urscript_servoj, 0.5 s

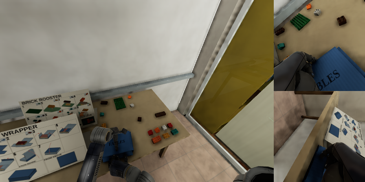R joints -26 -20 -25 107 -4 -27 -70, 307 93 789, 79 12 -60, -15 99 1, 50, tips 16 2 124, 14 91 126, 6 44 75, -10 40 66, -21 39 60. L joints -29 3 15 110 -2 -87 19, 407 102 808, -19 -14 -97, -98 -3 20, 74, tips 15 12 123, 15 -109 123, 6 -44 75, -10 -40 66, -21 -39 60. Torso joints 570. Base. Camera 114 -7 1445, 79 -6 -61, -7 -100 0
servoj([-0.4454, -0.3551, -0.4417, 1.8603, -0.0724, -0.4658, -1.2279]) # right
rq_move(123) # right
set_thumb([0.016, 0.002, 0.124]) # right
set_index([0.014, 0.091, 0.126]) # right
set_middle([0.006, 0.044, 0.075]) # right
set_ring([-0.010, 0.040, 0.066]) # right
set_little([-0.021, 0.039, 0.060]) # right
servoj([-0.5095, 0.0586, 0.2613, 1.9285, -0.0295, -1.5206, 0.3310]) # left
rq_move(60) # left
set_thumb([0.015, 0.012, 0.123]) # left
set_index([0.015, -0.109, 0.123]) # left
set_middle([0.006, -0.044, 0.075]) # left
set_ring([-0.010, -0.040, 0.066]) # left
set_little([-0.021, -0.039, 0.060]) # left
set_torso([0.570])
set_base([0.000, 0.000, 0.0000])

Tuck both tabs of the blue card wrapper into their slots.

servoj([-0.4533, -0.3416, -0.4221, 1.8269, -0.0511, -0.4421, -1.2375]) # right
rq_move(131) # right
set_thumb([0.017, 0.005, 0.125]) # right
set_index([0.014, 0.090, 0.125]) # right
servoj([-0.5211, 0.0608, 0.2467, 1.8889, -0.0680, -1.5256, 0.3333]) # left
rq_move(103) # left
set_index([0.016, -0.089, 0.128]) # left
set_ring([-0.011, -0.040, 0.066]) # left
set_little([-0.021, -0.038, 0.060]) # left
set_torso([0.569])
set_base([0.000, 0.000, -0.0002])
